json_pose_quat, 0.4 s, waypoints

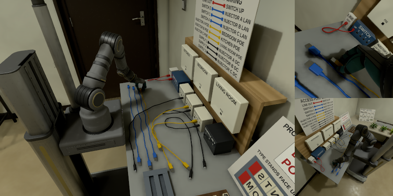R 319 395 766, -1 14 -99, 100 3 0, 11, tips 12 23 105, 20 47 105, 6 46 106. Base. Camera 223 -691 1455, 10 81 -58, 98 -17 -7
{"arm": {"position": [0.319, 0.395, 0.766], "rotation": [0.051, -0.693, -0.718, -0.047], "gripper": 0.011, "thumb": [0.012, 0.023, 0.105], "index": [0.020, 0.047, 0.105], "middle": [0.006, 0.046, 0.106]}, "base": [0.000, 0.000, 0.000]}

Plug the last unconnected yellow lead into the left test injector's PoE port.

{"arm": {"position": [0.320, 0.396, 0.768], "rotation": [0.049, -0.696, -0.715, -0.051], "gripper": 0.000, "thumb": [0.014, 0.043, 0.099], "index": [0.018, 0.039, 0.103], "middle": [0.005, 0.037, 0.102]}}
